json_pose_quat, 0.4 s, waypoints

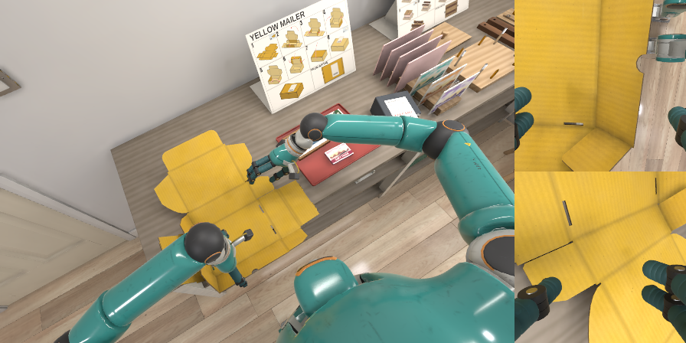R 492 -51 903, 12 64 -76, 15 74 65, 67, tips 0 -41 146, 12 43 147, -12 43 147. L 323 139 911, 1 -3 -100, -100 1 -1, 115, tips 0 67 146, 12 -65 147, -12 -65 147. Base. Camera 158 70 1609, 45 -15 -88, -48 -87 -11
{"right": {"position": [0.492, -0.051, 0.903], "rotation": [0.029, 0.093, 0.932, 0.348], "gripper": 0.067, "thumb": [0.000, -0.041, 0.146], "index": [0.012, 0.043, 0.147], "middle": [-0.012, 0.043, 0.147]}, "left": {"position": [0.323, 0.139, 0.911], "rotation": [0.008, 0.704, -0.710, 0.016], "gripper": 0.115, "thumb": [0.000, 0.067, 0.146], "index": [0.012, -0.065, 0.147], "middle": [-0.012, -0.065, 0.147]}, "base": [0.000, 0.000, 0.000]}

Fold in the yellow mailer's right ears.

{"right": {"position": [0.538, -0.078, 0.849], "rotation": [0.047, 0.103, 0.886, 0.449], "gripper": 0.059, "thumb": [0.000, -0.038, 0.146], "index": [0.012, 0.039, 0.147], "middle": [-0.012, 0.040, 0.147]}, "left": {"position": [0.324, 0.139, 0.835], "rotation": [0.010, 0.704, -0.710, 0.013], "gripper": 0.126, "thumb": [0.000, 0.073, 0.146], "index": [0.012, -0.072, 0.147], "middle": [-0.012, -0.073, 0.147]}, "base": [-0.001, 0.000, 0.000]}
